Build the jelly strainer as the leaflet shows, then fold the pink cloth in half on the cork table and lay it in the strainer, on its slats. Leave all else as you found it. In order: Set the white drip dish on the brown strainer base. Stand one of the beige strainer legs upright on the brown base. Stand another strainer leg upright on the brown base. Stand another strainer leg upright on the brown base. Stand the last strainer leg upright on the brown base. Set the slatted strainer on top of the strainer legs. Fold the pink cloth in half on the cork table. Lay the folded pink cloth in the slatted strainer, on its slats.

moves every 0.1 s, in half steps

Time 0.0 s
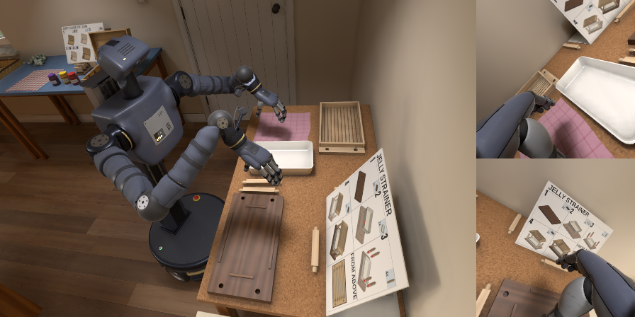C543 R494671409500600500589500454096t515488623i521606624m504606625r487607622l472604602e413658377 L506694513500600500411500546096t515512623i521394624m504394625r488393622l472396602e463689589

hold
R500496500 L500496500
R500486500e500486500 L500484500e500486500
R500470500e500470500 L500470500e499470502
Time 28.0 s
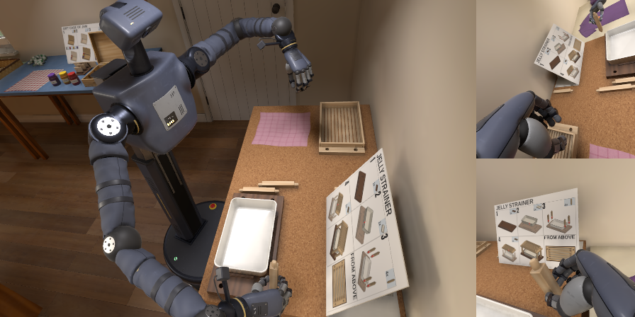C543 R492691331517562577598499479017t515531624i521563625m504562625r488558621l472560609e400656346 L534650498500600500456500590023t515472624i521435625m504434625r487434622l473432609e483619586

R414498519538498493500
R444514516525500496500
R467526511516500499500r500499500
R485528507510498500500
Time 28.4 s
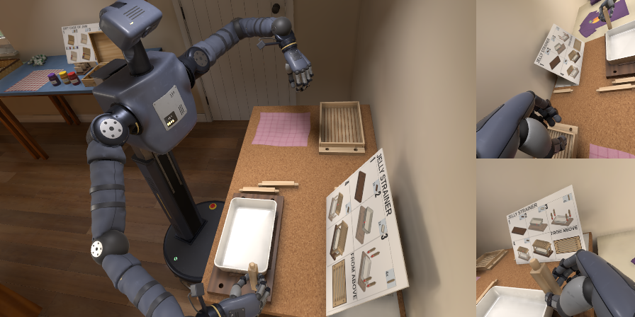C543 R480694334519548586598500479017t515531624i521563625m504562625r488558622l472560609e388661347 L534650498500600500456500590023t515472624i521435625m504434625r487434622l473432609e483619586

R496520502
R502510501
hold
hold
hold
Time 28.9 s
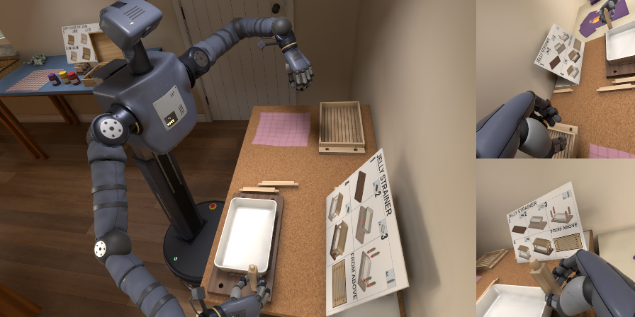C543 R481696334518547587598500479017t515531624i521563625m504562625r488558622l472560609e390662348 L534650498500600500456500590023t515472624i521435625m504434625r487434622l473432609e483619586

R498502499497500498500
R497504500494500495500
R497508500494500495500
R499512502496500495500
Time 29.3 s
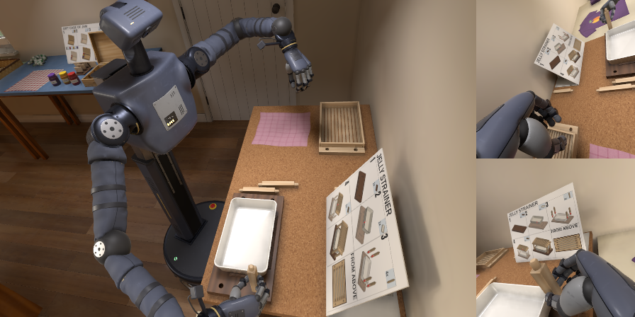C543 R480697334520549585598497479017t515531624i521563625m504562625r488558622l472560609e389663348 L534650498500600500456500590023t515472624i521434625m504434625r487434622l473432609e483619586

R500516500
R500518500
R500516500
R500516500
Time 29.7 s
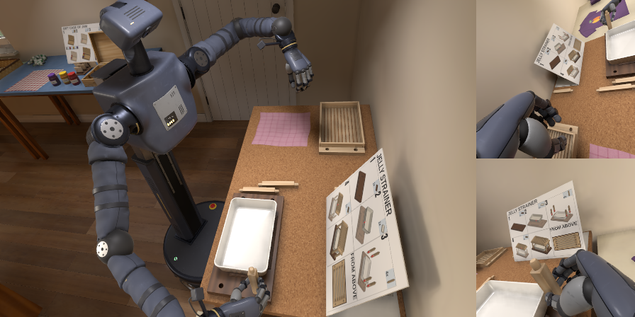C543 R480701334520549585598495479017t515531624i521563625m504562625r488558622l472560609e390664349 L534650498500600500456500590023t515472624i521434625m504434625r487434622l473432609e483619586

R500512500
R500510500
hold
R499508502m500492496
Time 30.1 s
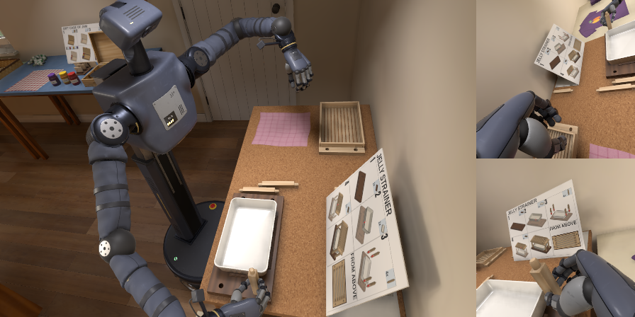C543 R480702334521549585598495479017t516531624i521563625m504562625r488558622l472560609e391665350 L534650498500600500456500590023t515472624i521434625m504434625r487434622l473432609e483619586

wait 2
Rt500509497i500495498m500496498
Rt499500500i500499500m500500501r500501500
Rt500499500i500502500m500501500r500502500l500502500
Rt500498500i500503500m500503500r500503500l500503500
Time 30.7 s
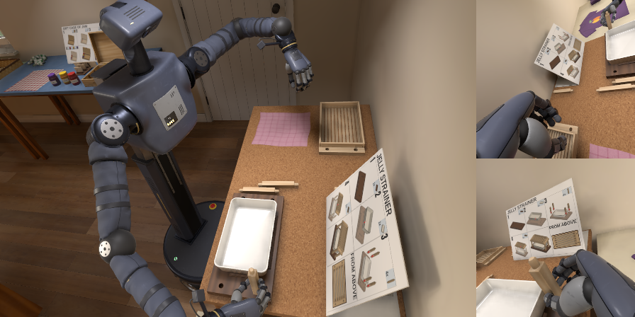C543 R480703334520549585598495479020t516529625i522565625m504564626r488559622l472561609e391665350 L534650498500600500456500590023t515472624i521435625m504434625r487434622l473432609e483619586

Rt500497500i500504500m500504500r500504500l500505500
Rt500493500i500507500m500507500r500510500l500511500
Rt499494500i500505500r500510500
Rr500508500l500508500
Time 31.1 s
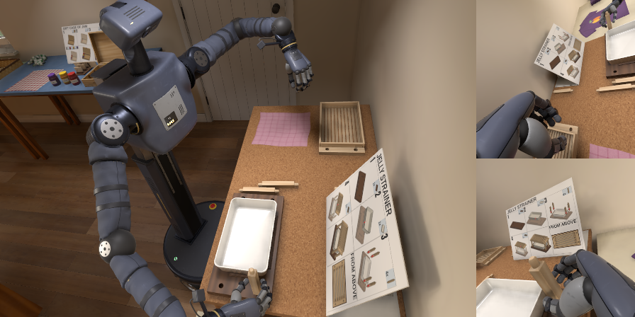C543 R480703334520549585598495479033t516523624i522571625m504571625r488569622l472571609e391665350 L534650498500600500456500590023t515472624i521434625m504434625r487434622l473432609e483619586

Ri499501500r500504500
hold
hold
hold
R497490490 L498486499502496501500t500504500i500496500m500496500r500496500l500496500
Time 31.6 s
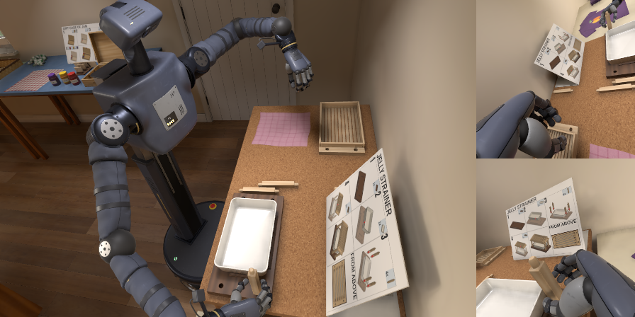C543 R480703334520549585598495479034t515522624i521571625m504571625r488572622l472574609e391665350 L534650498500600500456500590023t515472624i521434625m504434625r487434622l473431609e483619586

R495476479 L498468493502490501500
R494458461494498501500 L495444486504484501500
R493442445489496502500 L493428480507478500500
R496432435480496503500 L491426471509468502500
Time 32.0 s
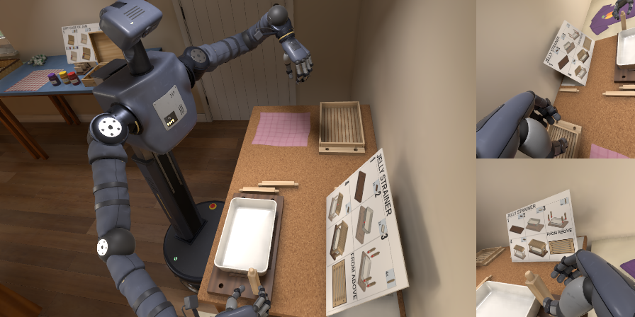C543 R479693324519554582598495481034t515522624i521572625m504571625r488572622l472574609e394659347 L533637495499600503443497582031t515476624i521431625m504430625r487430622l473428609e492630578

R498430432470494503500 L489434464512460501500
R495428439462490504500 L485452459513454502500e570480415
R492428454455490507500 L484470458515450503500e556460427
R482428477451490506500e455456477 L484484461514448501500e547454433
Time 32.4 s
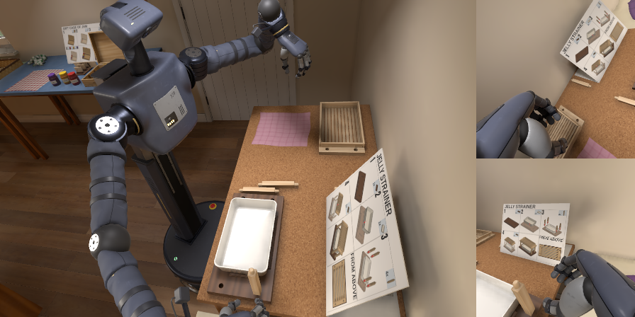C543 R478678312512577563599494489034t515522624i521572625m504571625r488572622l472574609e397647342 L530628487494599512418489557031t515476624i521431625m504430625r487430622l473428609e508628560

R472428501452488504500e425462480 L484496458514448501500e534442443
R461432529455488504500 L484506458513450502500
R453438550459490505500 L485512459513452502500e513412462
R447444568462492504500 L485520459512452501500e506404462
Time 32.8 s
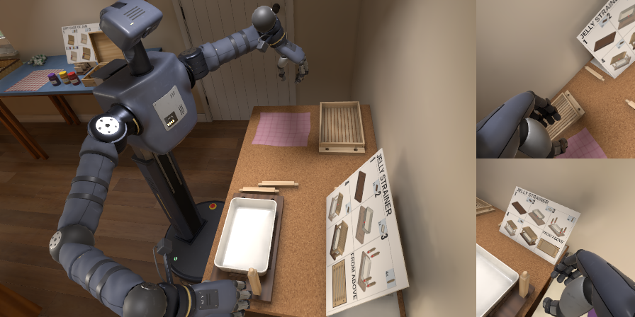C543 R468665318505594534600495499034t515522624i521572625m504571625r488572622l472574609e378639338 L526630478487597519404483521031t515476624i521431625m504430625r487430622l473428609e514613549

R443448580466492502500 L486524462512448501500e504412451
R442452589469492502500 L487530461513448502500e505428439
R444456590472492504500 L488536459513448502500e502436430
R447462585475492504500 L488540459513448502500e501448424
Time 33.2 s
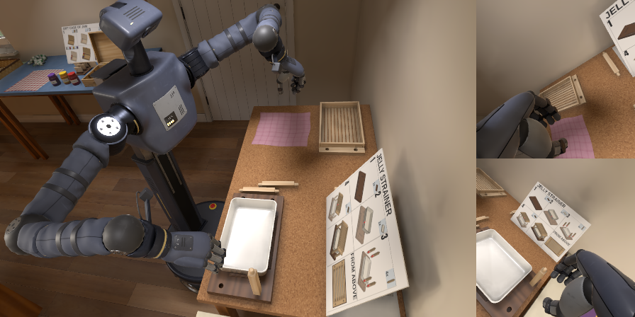C543 R455655335501599511600498506034t515522624i521572625m504571625r488572622l472574609e357628340 L523637469478595521404482481031t515476624i521431625m504430625r487430622l473428609e515596536

R454468576479494502500 L487544461513450502500e501460421
R466476557486496502500 L485550459513450502500e499470417
R478484536492496501500 L485554459513448499500e494476416
R490492517 L488560459513448499500e491482414
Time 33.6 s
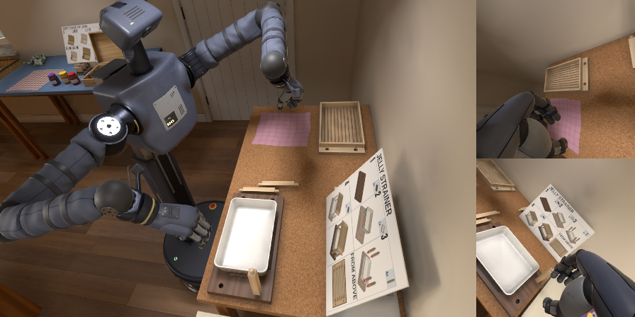C543 R448650346500600500600500509034t515522624i521572625m504571625r488572622l472574609e347619344 L520648460468593520419485444031t515476624i521431625m504430625r487430622l473428609e514589518

L488564459513450502500e490488413
L487572461513450502500e488498412
L486580462512450501500e493522418
L487590463512450501500e500550426
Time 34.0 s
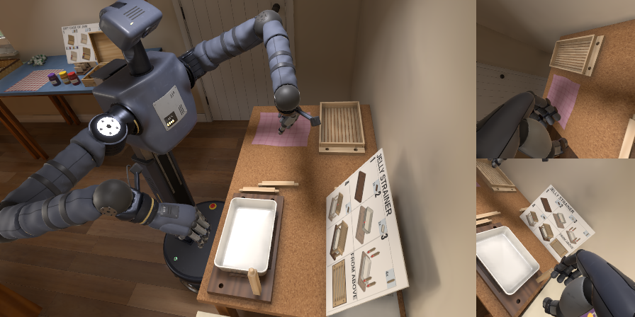C543 R448650346500600500600499509034t515522624i521572625m504571625r488572622l472574609e346618344 L517664451460590516446491416031t515476624i521431625m504430625r487430622l473428609e513589499

R502500501 L487600463510452503500
L489608467510456503500
L490612473509462502500
L491612478507470500500
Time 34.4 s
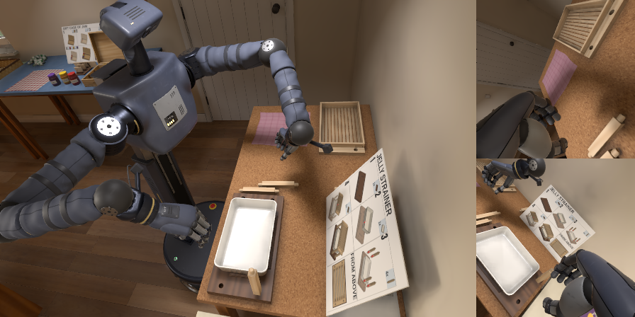C543 R448650346500600500600500509034t515522624i521572625m504571625r488572622l472574609e346619344 L514688444454589509476497403031t515476624i521431625m504430625r487430622l473428609e513607485

L492610484504478501500
L494600488503484500500
L496584492503490500500
L498558496500494500500
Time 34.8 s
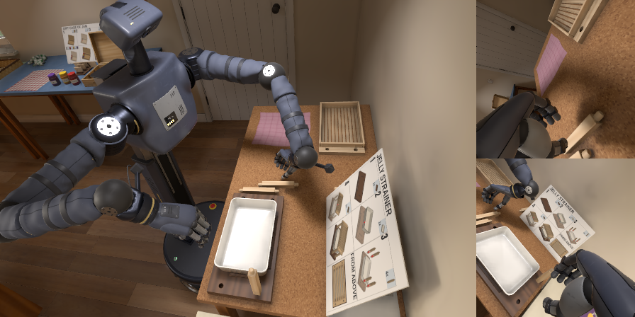C543 R448650346500600500600500509034t515522624i521572625m504571625r488572622l472574609e346619344 L513709441453588507486501401031t515476624i521431625m504430625r487430622l473428609e511625478

L500532500
L502512501
hold
hold
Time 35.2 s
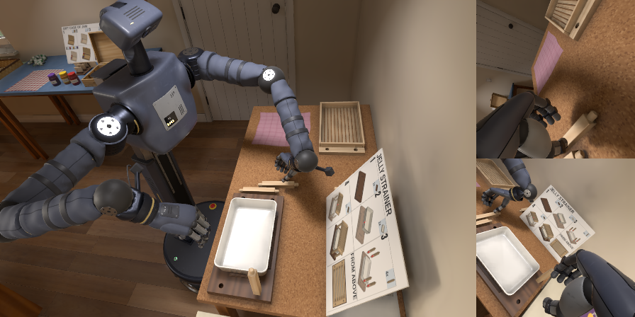C543 R448650346501600500600499509034t515522624i521572625m504571625r488572622l472574609e346619344 L513711442453588506487500401031t515476624i521431625m504430625r487430622l473428609e510628478

L498514499
L498530499
L498542499
L501546498
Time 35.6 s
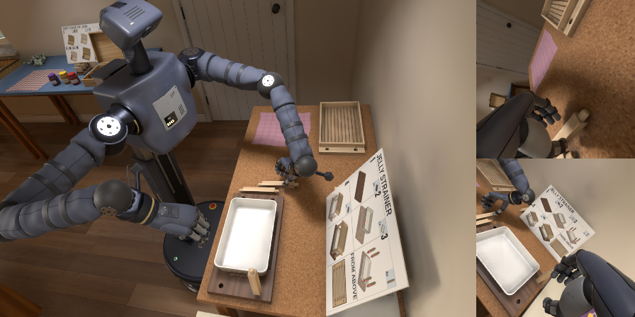C543 R448650346500600500600499509034t515522624i521572625m504571625r488572622l472574609e346619344 L513718441453588506487500401031t515476624i521431625m504430625r487430622l473428609e509632476

L500540500
L500528500
hold
hold
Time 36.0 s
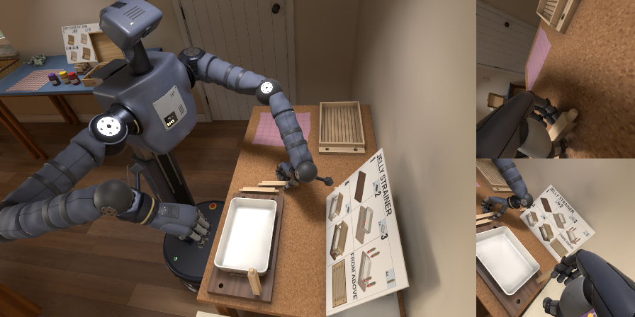C543 R448650346500600500600499509034t515522624i521572625m504571625r488572622l472574609e346619344 L513723441453588506487500401031t515476624i521431625m504430625r487430622l473428609e507637475

L500500503
hold
L500500500t500495500i500504500m500504500r500505500l500504500
Lt500494500r500506500l500505500
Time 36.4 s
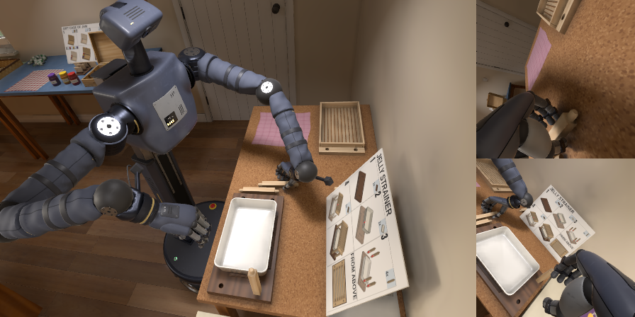C543 R448650346500600500600499509034t515522624i521572625m504571625r488572622l472574609e346619344 L513723441453588506487500401026t515474624i521433625m504432625r487433622l473430609e507637475

Lt500494500i500505500m500504500r500506500l500505500
Lt500495500i500505500m500504500r501506500l500505500
Lt500496500i500505500m500504500r500506500l500505500
Lt500501500i500499500m500505500r500506500l500505500
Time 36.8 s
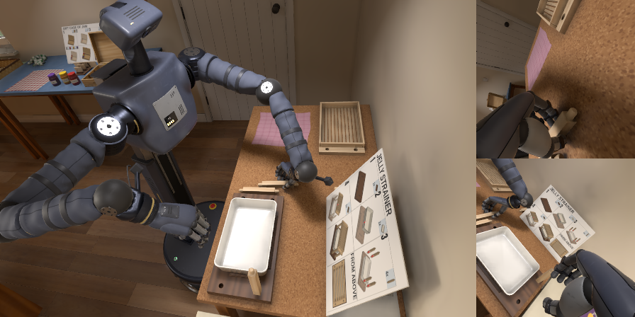C543 R448650346500600500600499509034t515522624i521572625m504571625r488572622l472574609e346619344 L513723441453588506487500401019t515470625i521436626m504436625r487440622l473436609e507637475

Lt501495498i500503499m500500499r500502500
Lt501487496i500506498m500501499l500502500
Lt502479493i500510497m500503498
Lt502479493i500511496m500505498r500501499
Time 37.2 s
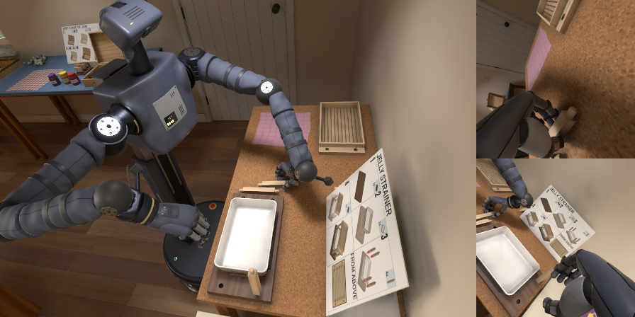C543 R448650346500600500600499509034t515522624i521572625m504571625r488572622l472574609e346619344 L513723441453588506487500401017t515468624i521436625m504436625r487440622l473439609e507637475

Lt502481494r500503499
Lr500504498
Li499511497
hold
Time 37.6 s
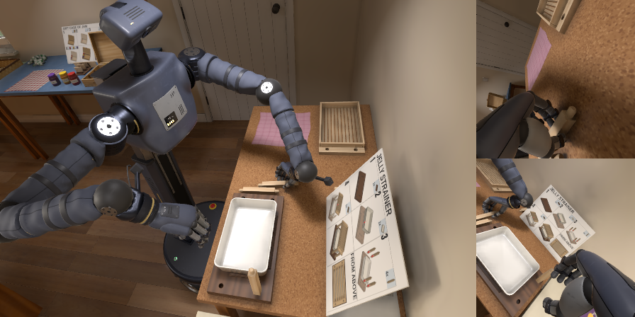C543 R448650346500600500600499509034t515522624i521572625m504571625r488572622l472574609e346619344 L513723441453588506487500401017t516468624i521436625m504436625r487441622l473439609e507637475

hold
L500492500
L500482500
L503464500498506499500e510466503
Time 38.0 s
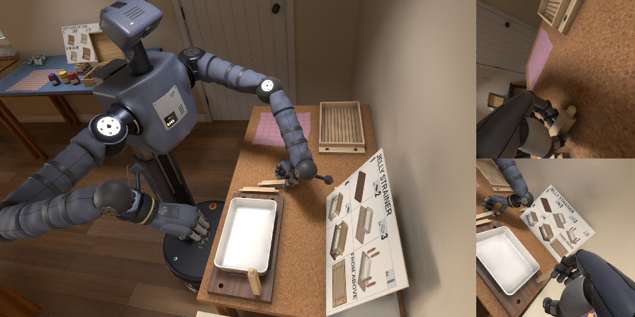C543 R448650346500600500600500509034t515522624i521572625m504571625r488572622l472574609e346619344 L513721441453588506486500401017t516468624i521436625m504436625r487441621l473439609e508636475

L505448496498512499500e511454506
L510442490496522499500t500482494i499512496r501503499e507448500
L513444485490534500500
L517452483488544499500
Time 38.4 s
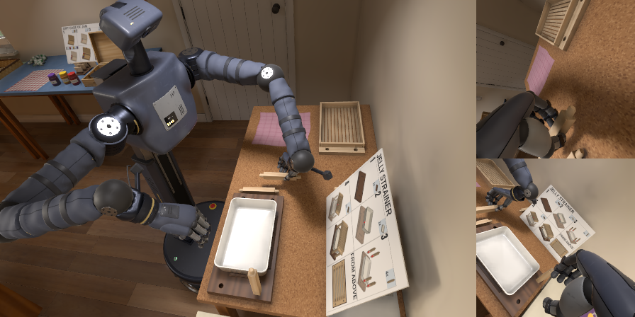C543 R448650346500600500600500509034t515522624i521572625m504571625r488572622l472574609e346619344 L516709439456589511466495406017t516468624i520436625m504436625r487441621l473439609e510625476

L520462483488548499500
L520472483488550499500e506474512
L519476481487550498500e508478516
L519478481487550498500
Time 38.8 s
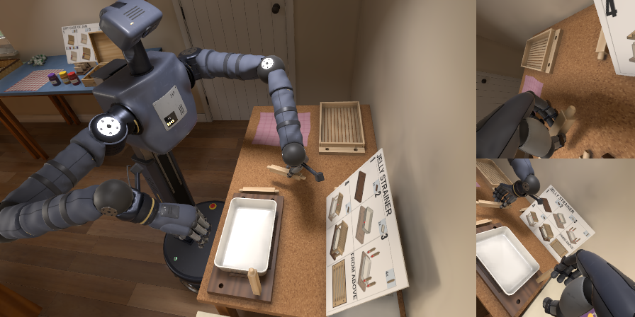C543 R448651346500600500600500509034t515522624i521572625m504571625r488572622l472574609e346619344 L521703435463591518434487426017t516468624i520436625m504436625r488441621l473439609e511618478

L519478481487550498500e510482520
L517480483487550498500e514490528
L515482483487550498500
R500500500499500502500 L515484483487550498500t499482494e513490532
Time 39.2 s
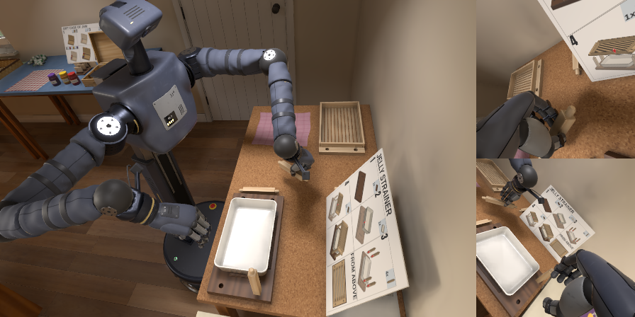C543 R448650346500600500600500509034t515522624i521572625m504571625r488572622l472574609e346618344 L525699431472594522411483458017t516468624i520436625m504436625r488441621l473439609e513614483

L513484485487548498500e516498536
L512484487487548498500e514490538
L512484487486550499500e511478536
R499500502 L512486487486550499500
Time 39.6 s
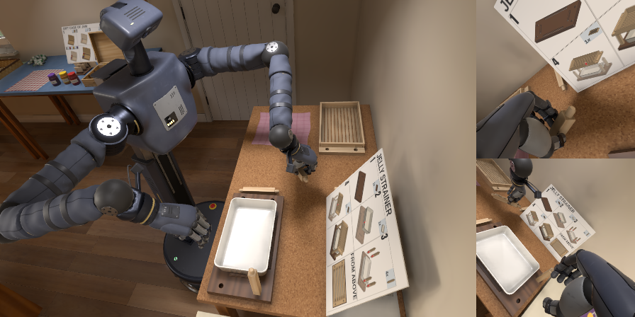C543 R448651346500600500600500509034t515522624i521572625m504571625r488572622l472574609e347619344 L528695428481596521402482496017t515468624i520436625m504436625r487441622l473439609e516612490

L512484487487550498500
L509484487487550498500
L507486490487550498500
L504486491487550498500
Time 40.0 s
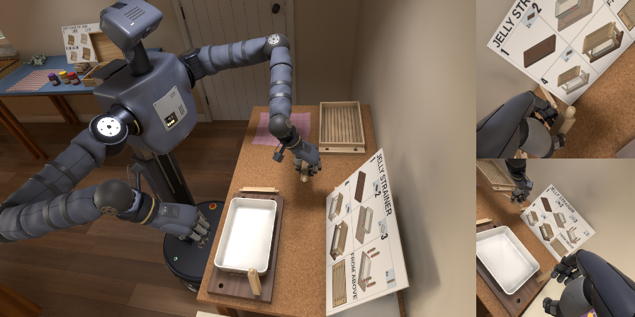C543 R448650346500600500600500509034t515522624i521572625m504571625r488572622l472574609e347619344 L530692425491598517408485535017t515468624i520436625m504436625r487441622l473439609e518610500

L502486491486548499500e508492546
L502488491486548499500e507494545
L502488494487550498500e506498546
L502488494487550498500e504500545
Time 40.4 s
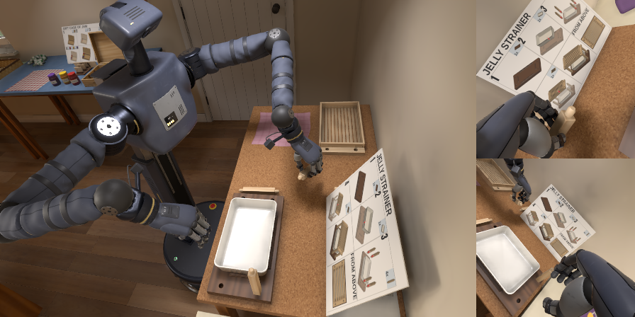C543 R448651346500600500600500509034t515522624i521572625m504571625r488572622l472574609e347619344 L531690423497600509427492568017t515468624i520436625m504436625r487441622l473439609e519609509

L503486492486548499500e504502542
L499488494484540501500e503504537
L496488495482530504500
L491486496476512512500
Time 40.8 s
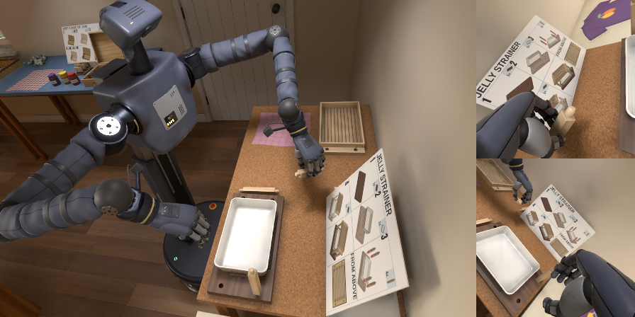C543 R448650346500600500600500509034t515522624i521572625m504571625r488572622l472574609e347619344 L530687421497600497448501586017t515468624i520436625m504436625r487441622l473439609e520609518

L487484498471494516500
L483484500469480522500
L479486502468472526500
L473488503467468528500
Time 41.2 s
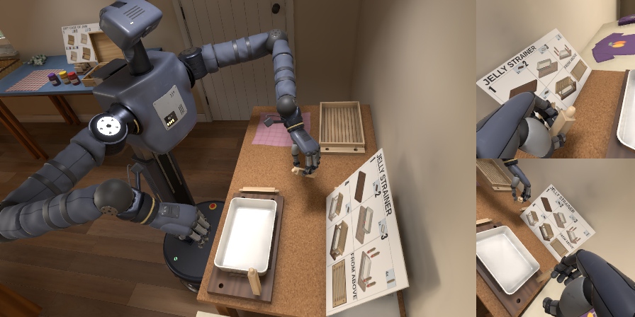C543 R448650346500600500600500509034t515522624i521572625m504571625r488572622l472574609e347619344 L526683420483594472434510575017t515468624i520436625m504436625r487441622l473439609e520616528

L468490503467468528500
L461490506467470525500
L457492508467470525500t498482494i500512496
L453496510467470528500
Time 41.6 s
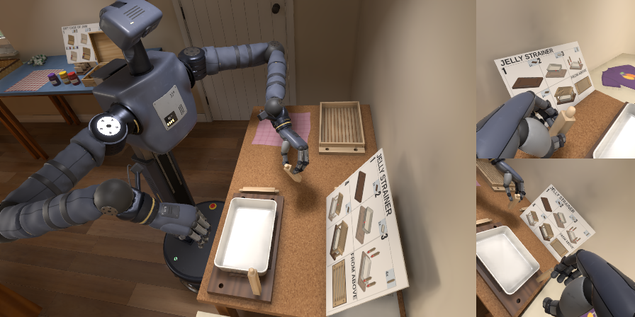C543 R448650346500600500600500509034t515522624i521572625m504571625r488572622l472574609e347619344 L517681420476580445417512554017t514468624i520436625m504436625r487441622l473439609e517631539

L448498509467470528500e475576534
L446504510468468526500e470582527
L444510511468468526500e463586523
L447522511469472525500e458584516
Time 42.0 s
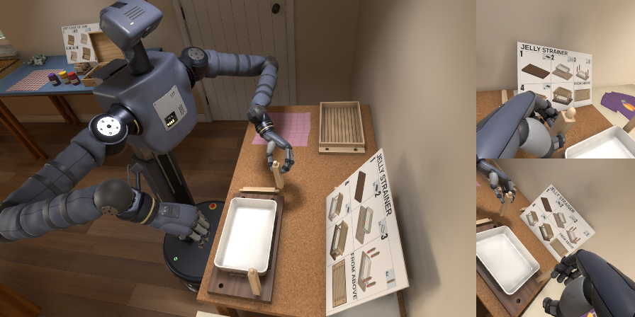C543 R448650346500600500600500509034t515522624i521572625m504571625r488572622l472574609e347619344 L505682422478559422405505531017t514468624i520437625m504436625r487441622l473439609e510649545

L454532508473478520500
L468540506482484514500
L480542503490492507500t501482494i500511497
L493532500
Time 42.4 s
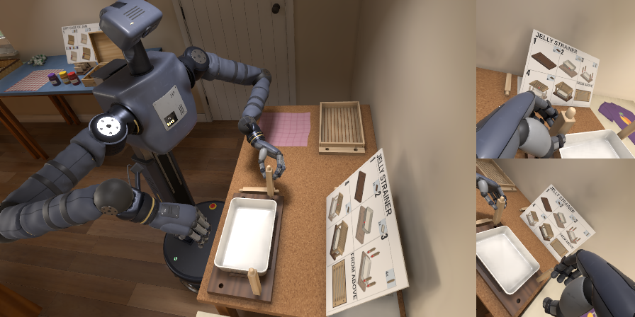C543 R448650346500600500600500509034t515522624i521572625m504571625r488572622l472574609e347619344 L499690422481547414402500521017t514468624i521436625m504436625r487441622l473439609e501663547

L498522499499498502500
L500510500
L499504502500500500500
hold
hold
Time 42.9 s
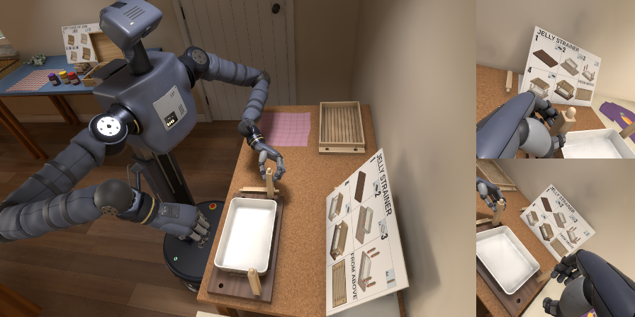C543 R448650346500600500600500509034t515522624i521572625m504571625r488572622l472574609e347619344 L499692422482547414402500521017t514468624i521436625m504436625r487441622l473439609e500665547

L498502499501498496500
L498504499502494494500
L498510499501494496500
L498514499501496496500e496508492
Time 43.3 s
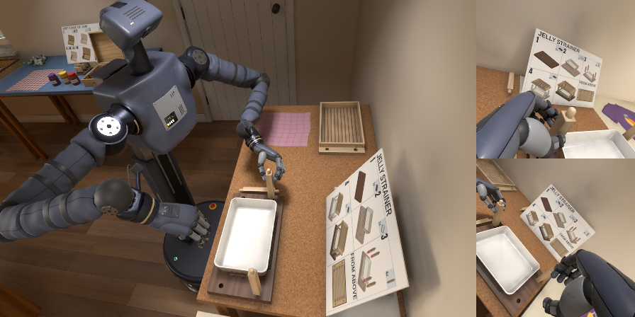C543 R448650346500600500600500509034t515522624i521572625m504571625r488572622l472574609e347619344 L499693422486548413402503518017t514468624i521436625m504436625r487441622l473439609e499667546

L500516500e498506493
L500516500e497506498
L500516500
L500516500
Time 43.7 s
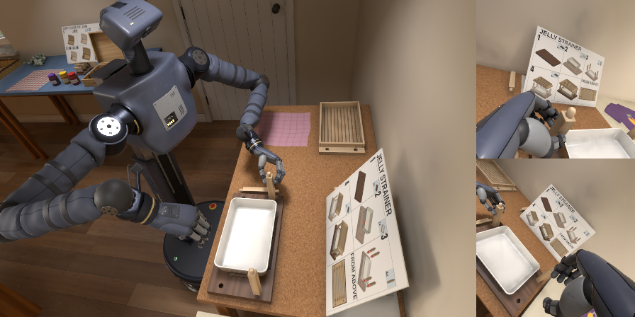C543 R448650346500600500600500509034t515522624i521572625m504571625r488572622l472574609e347619344 L499696422487549414402504517017t514468624i521436625m504436625r487441622l473439609e498668545

L500514500
L500510500
hold
hold
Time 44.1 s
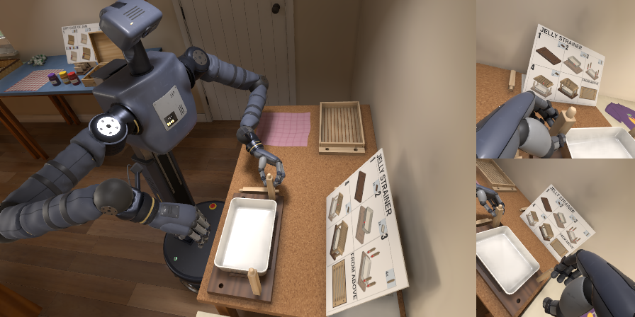C543 R448650346500600500600500509034t515522624i521572625m504571625r488572622l472574609e347619344 L499698422487548413402504517017t515468624i521436625m504436625r488441622l473439609e497669545

Lt500486496i500509497m500503499r500502499
Lt500495499i500503499m500501500r500501500
Lt500501500i500499500m500499500r500499500l500499500
Lt500502500i500498500m500498500r500497500l500497500
Lt500503500i500497500m500497500r500496500l500496500
Lt500504500i500496500m500496500r500495500l500495500
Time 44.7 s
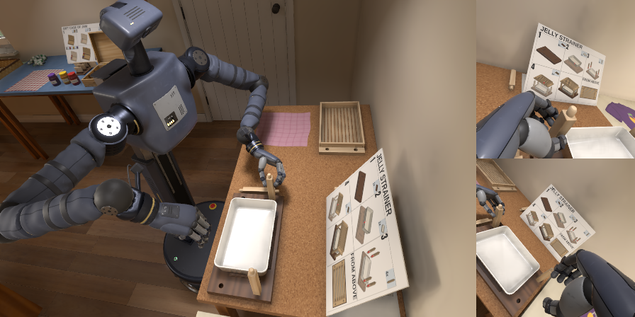C543 R448650346500600500600500509034t515522624i521572625m504571625r488572622l472574609e347619344 L499699422487548414402504517023t515472624i521433625m504433625r487438622l473436609e497670545

Lt500507500i500495500m500495500r500490500l500490500
Ll500491500
hold
Lt500501500
hold
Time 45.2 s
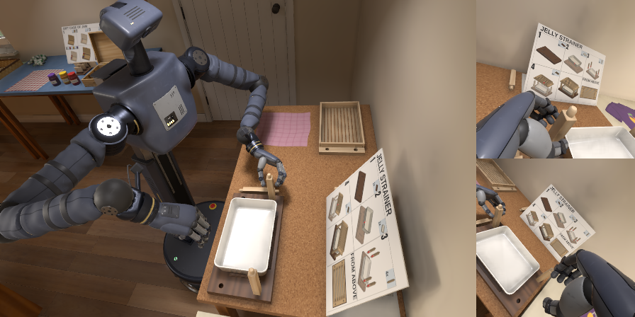C543 R448650346500600500600500509034t515522624i521572625m504571625r488572622l472574609e347619344 L499699422487549414402504517034t515478624i521429625m504429625r487428622l473426609e497670545

hold
R504506511498496499500t500501500r500498500l500498500 L501490508
R510514527497490498500t500506499i500498500m500498500 L505476521
R519526549494482495500t500502500 L514460538501502498500
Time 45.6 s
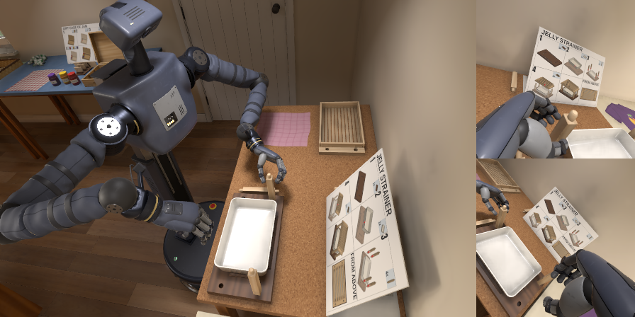C543 R449653350501600498599499514031t515525624i521571625m504570625r488570622l472572609e347620344 L500695425487549414402504517034t515478624i521429625m504429625r487428622l473426609e498668547

R526538566489474494500t500506499i500497499 L529448551505504496500e518434553
R531548580488468493500t500499500i500499500 L553446556510508493500e523410559
R535552588488464493500 L574452555516514489500e519400559
R535554591488462493500 L589458551519520487500e514396552
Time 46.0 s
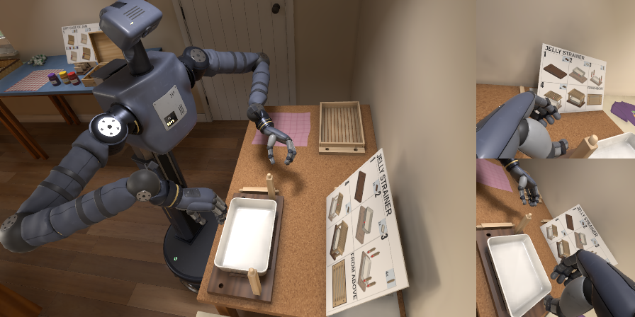C543 R456663367508599490592497538029t515525624i521569625m504569625r488570622l472572609e354626341 L512685437484557420404508526034t515478624i521429625m504429625r487428622l473426609e501650560

R534552589488464493500 L595462550523522485500e509398542
R531548583488466493500 L590464549522520484500e505406531
R529546579488468493500 L583464549522520484500
R525542571489470494500 L570466547521520485500
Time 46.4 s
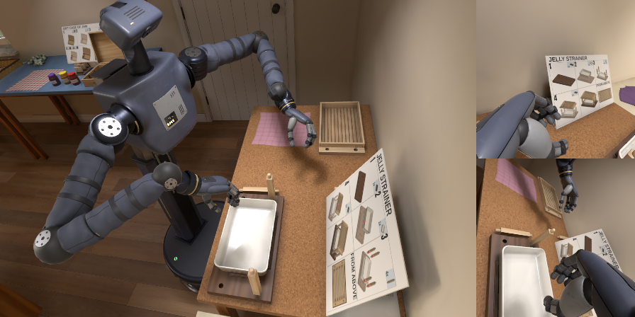C543 R463674385516597483579498561029t515525624i521569625m504569625r488570622l472572609e367639340 L531678449480572434410513542034t515478624i521429625m504429625r487428622l472426609e503630567

R524536562491474496500 L557466544519518487500
R521532555494476495500 L550468544519518487500
R520534557494478495500 L546468546519518484500
R522536561491476496500 L539464551522520484500
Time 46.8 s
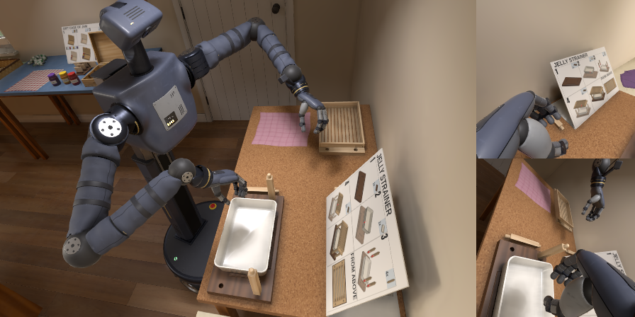C543 R468681398522596481567499574029t515525624i521569625m504569625r488570622l472572609e379649341 L542671460480583448418515555034t515478624i521429625m504429625r487428622l472426609e501616569

R524538565489474494500 L531464555525522483500
R528542570489470494500 L520458564527526480500
R531548580488466493500 L506454576531530478500
R532552585488464493500 L489450586532532477500
